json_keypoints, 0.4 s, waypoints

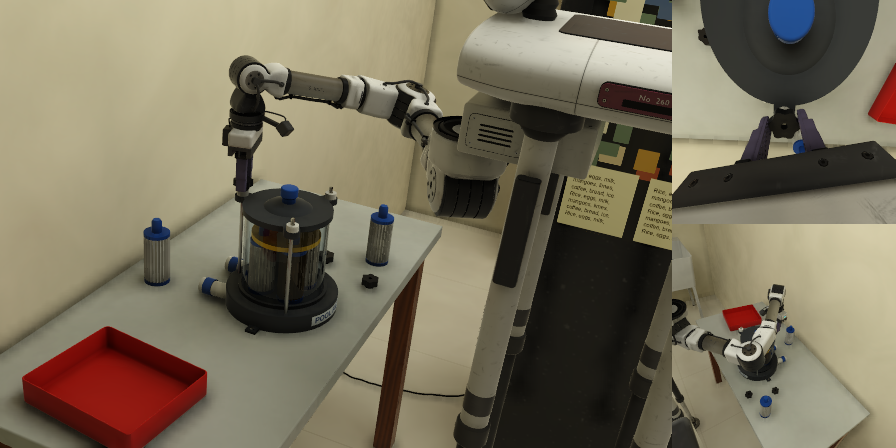R 700 -58 257, 0 0 -100, -29 96 0, 37. Base. Camera -6 1224 880, 32 -84 -43, -91 -40 9
{"arm": {"points": [699.9, -58.4, 376.5, 708.6, -85.5, 256.5, 692.2, -31.1, 256.5]}, "base": [0.0, 0.0, 0.000]}

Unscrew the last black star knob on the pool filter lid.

{"arm": {"points": [698.8, -58.2, 376.5, 709.9, -90.3, 256.7, 690.8, -26.3, 256.4]}, "base": [-0.2, -0.3, 0.000]}
